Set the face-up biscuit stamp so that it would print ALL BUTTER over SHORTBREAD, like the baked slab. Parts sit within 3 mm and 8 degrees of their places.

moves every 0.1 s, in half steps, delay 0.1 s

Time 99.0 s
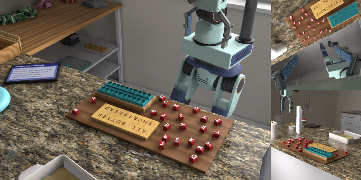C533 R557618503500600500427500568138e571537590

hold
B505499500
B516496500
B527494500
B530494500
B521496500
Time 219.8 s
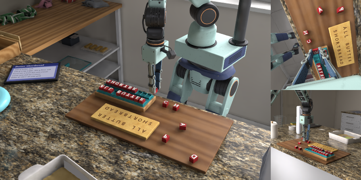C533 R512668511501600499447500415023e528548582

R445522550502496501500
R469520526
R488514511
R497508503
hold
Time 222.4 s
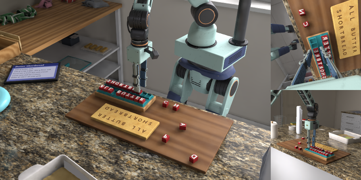C533 R500673521500600500447500415035e523550587

R550494440500542500500
R563500425500556500500
R570500418500562500500
R574500413500564500500
R574502413500564500500
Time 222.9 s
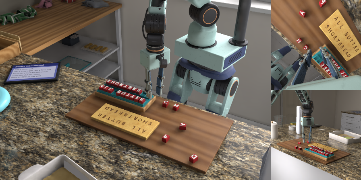C533 R516671503500600500414500448035e528549574

R575508412498566499500
R574518416497564500500
R566528425499558502500e518530431
R557534433498550499500e514534435
R539532452498536499500e514526451
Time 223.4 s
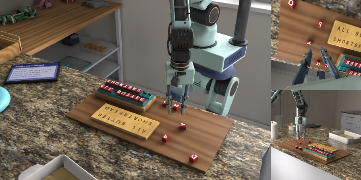C533 R535676480500600501400500504035e535555554

R524522470497522500500e511516470
R511512488497510500500
R503504497
hold
R500500500500500500500
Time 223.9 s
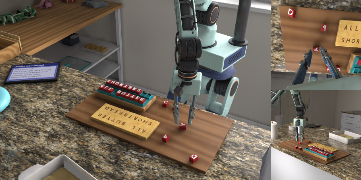C533 R539680474500600500402500518035e537559546

hold
R500502500
R499510502
R498520499
R500522497
R500516500
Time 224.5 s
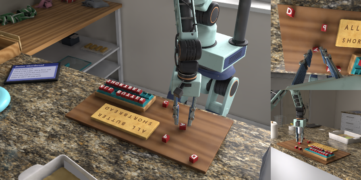C533 R539683474500600500402500518035e536560545

R502508501
hold
hold
hold
R500500500500500500483
hold
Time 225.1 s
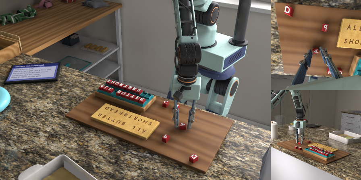C533 R539685474500600500402500518035e536561544

hold
hold
hold
hold
R496490505500504500500
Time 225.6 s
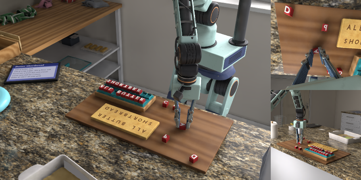C533 R539685474500600500402500518023e536561544

R489474512500514500500
R479454527500532500500
R466438542500552500500
R454436558500570500500
R445448569500582500500
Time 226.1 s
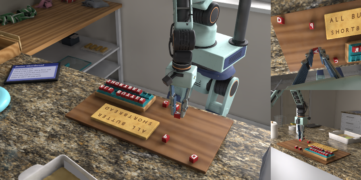C533 R533674481500600499412500547023e539554551

R441466573501590498500
R441486576501592498500
R441498576503592500500
R440500575502590501500
R441502573500590500500
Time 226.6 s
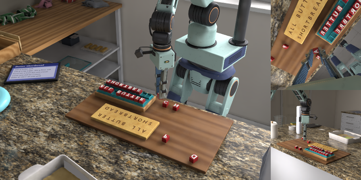C533 R518668502500600500477500597023e544545565

R444508573500588500500
R450514563502576501500
R461518551502560501500
R474518533502540501500e486502504
R488516516500520500500e487504499
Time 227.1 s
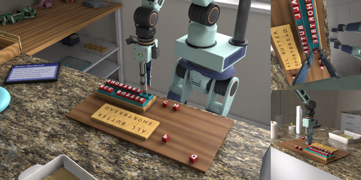C533 R505671519500600500545500589023e545543571

R495510506500508500500e494504498
hold
R500500500
hold
hold
R498512499
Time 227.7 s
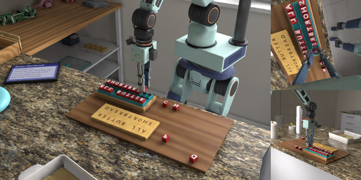C533 R504673520500600500551500586023e544543571

R497522500500498500500
R499524502
R499520502
R500516500
R500512500
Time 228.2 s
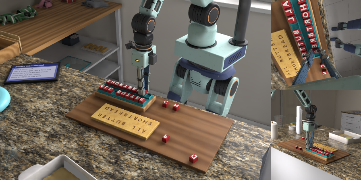C533 R503678520500600500550500587023e541545569

R500508500
hold
hold
R500502500500500500511
hold
hold
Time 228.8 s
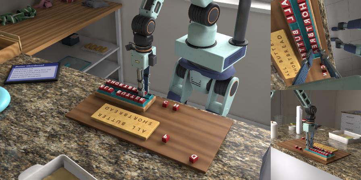C533 R503679520500600500550500587025e541546568

hold
R501492498
R501476498
R501466498
R503462497
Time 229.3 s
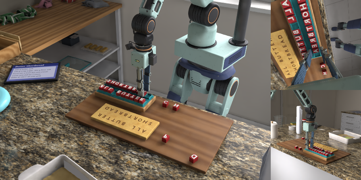C533 R503677520500600500550500587034e542545569

R509472481500502500500
R519488458500504500500
R532498430500508500500
R544500405501510498500
R551500390500512500500
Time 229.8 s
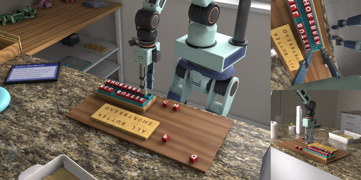C533 R507671511500600499553500585035e545544567

R556500382500512500500
R559500379500512500500
R557500377499514502500
R555500380497514500500e508544430
R558500380497512500500e510552429
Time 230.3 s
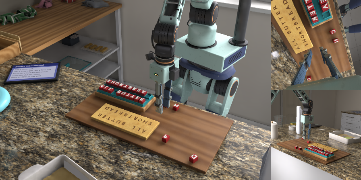C533 R522671479500600501563499578035e547553548

R556506379498512499500
R557514377498512499500
R552524386497512500500
R547534398497512500500
R538536421497508500500
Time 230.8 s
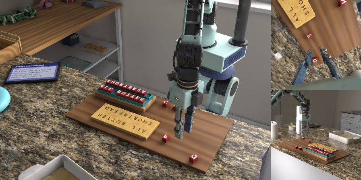C533 R537674446501600501571499570035e551572526

R522530448497504500500
R511518472496502502500
R502506489
hold
R500500500500500500500
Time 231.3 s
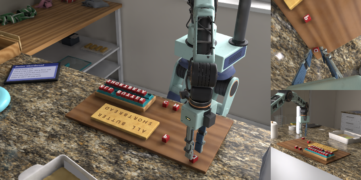C533 R543680434500600500575500567035e555586517

R500500500
hold
hold
R500510500
R500522500
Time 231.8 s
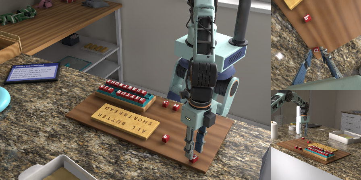C533 R543680434500600500575500567035e555586517

R500524500
R500516500
R500508500
hold
hold
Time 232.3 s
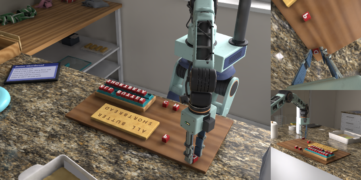C533 R543685434500600500575500567034e555588516

hold
R500500500500500500483
hold
hold
hold
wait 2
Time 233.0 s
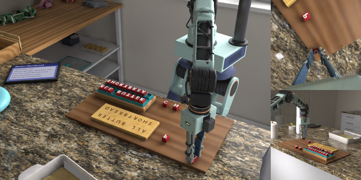C533 R543685434500600500575500567023e555588516

R498490506500496500500
R495474514500486500500
R488452529500468500500
R479434545500446500500
R471432563501426498500
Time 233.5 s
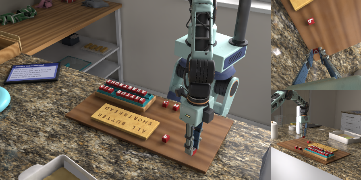C533 R541678438499600500562501579023e554582520

R469444574501412498500e460430563
R467466580503406500500e456440565
R464486580503404500500
R464498580503404500500
R465500579503404500500
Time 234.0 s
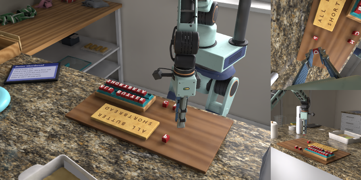C533 R533667459500600499482501598023e544563537

R468500579503404500500
R468500579501406498500
R465500579501406498500
R464500580502402501500e467478564
R467500580502404501500
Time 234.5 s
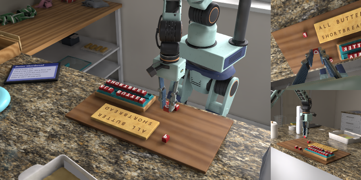C533 R523667480500600499411500547023e536554554

R467500580503404500500
R467500577501404498500
R465500579501402498500
R467504580503404500500
R468508576502408501500
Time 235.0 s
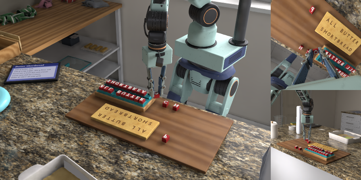C533 R514668502500600499409500458023e530549572

R472516566502420501500e479500551
R476520554501436498500
R485522535501458498500
R493518517502478501500
R499510504502492501500
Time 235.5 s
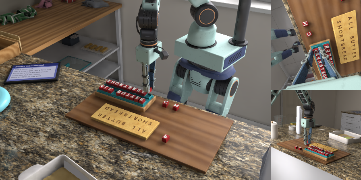C533 R508672517500600500448500415023e525549585

hold
R500502500500500500500
hold
R500500500
R500504500
R500514500
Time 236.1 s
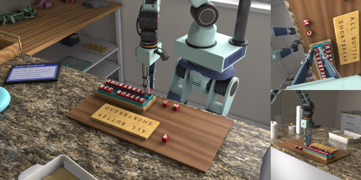C533 R508673517500600500450500414023e525549584

R500522500
R498522499
R500518500
R500514500
R500510500
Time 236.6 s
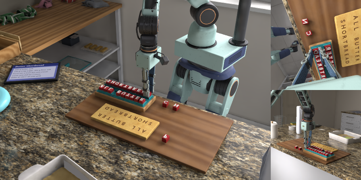C533 R508678517500600500449500414023e522551582

hold
hold
R500500500
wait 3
R500500500500500500515
hold
hold
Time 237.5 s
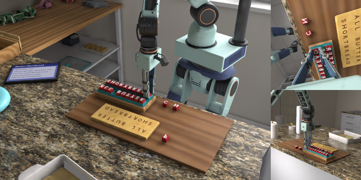C533 R508679517500600500449500414024e522552582

hold
R500496500
R500488500
R500470500
R500444500
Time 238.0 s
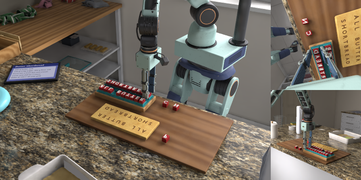C533 R508678517500600500449500414038e522551583

R496422502
R485408505
R468402509
R456408514
R451426516
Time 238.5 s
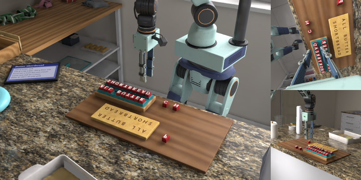C533 R505657518499600500449500414038e533544590

R457450513
R472472507
R486488504
hold
hold
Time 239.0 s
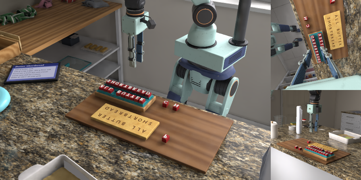C533 R496644521500600500449500414039e535543593

hold
hold
hold
hold
hold
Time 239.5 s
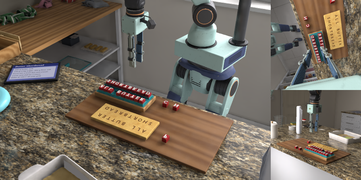C533 R496644521500600500450500414038e535543593

hold
hold
hold
hold
hold
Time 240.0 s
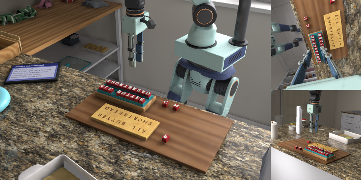C533 R496644521500600500450500414038e535543593

done
